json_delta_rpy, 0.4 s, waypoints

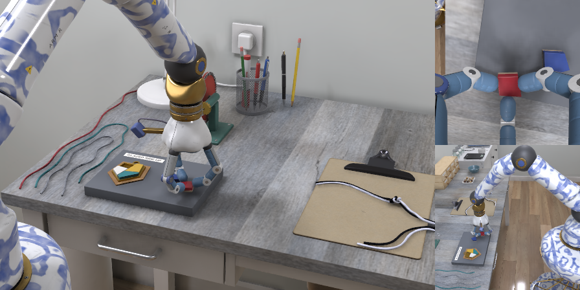R 549 -130 792, 0 0 -100, 95 -31 0, 23, tips 0 -20 133, 18 11 133, -15 9 131. Base. Camera -585 -537 1483, 86 26 -45, 30 -95 1

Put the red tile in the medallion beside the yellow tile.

{"arm": {"position": {"x": 35.9, "y": 97.9, "z": 12.3}, "rotation": {"roll": 0.7, "pitch": 0.5, "yaw": -17.0}, "grip": 0.05, "thumb": {"thumb_x": 0.0, "thumb_y": 3.0, "thumb_z": -2.0}, "index": {"index_x": -2.3, "index_y": -3.6, "index_z": -1.8}, "middle": {"middle_x": 0.3, "middle_y": -0.1, "middle_z": 0.1}}, "base": {"forward": 0.1, "left": 0.0, "turn_left": 0.0}}
